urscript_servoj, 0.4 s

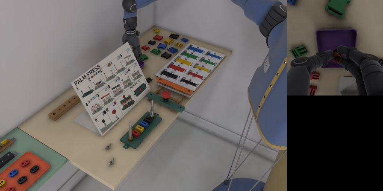R joints 109 63 -127 93 -69 7 -29, 733 -593 60, 0 1 -100, -84 54 0, 8, tips 0 -15 176, 15 14 178, -15 15 178. Torso joints 694. Camera 604 997 1156, 3 -76 -65, -100 -3 0
servoj([1.8973, 1.0926, -2.2216, 1.6183, -1.2009, 0.1296, -0.4985])
rq_move(242)
set_thumb([0.000, -0.015, 0.176])
set_index([0.015, 0.014, 0.178])
set_middle([-0.015, 0.015, 0.178])
set_torso([0.694])

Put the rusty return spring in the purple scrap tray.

servoj([1.8102, 1.1016, -2.1590, 1.6040, -1.1828, 0.0910, -0.5101])
rq_move(255)
set_thumb([0.000, -0.008, 0.173])
set_index([0.015, 0.008, 0.177])
set_middle([-0.015, 0.007, 0.175])
